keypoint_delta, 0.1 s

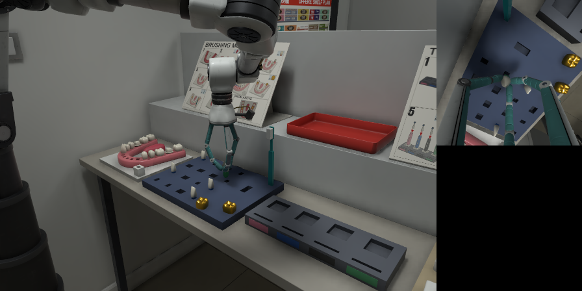R 5 414 899, 0 100 0, -67 0 -74, 14, tips 0 -23 201, 8 4 199, -7 4 199. Base. Camera 466, -1 36 93, 100 3 0

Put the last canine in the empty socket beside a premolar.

R469456515489501492511501510t500508498i495494497m505495498 B500500500
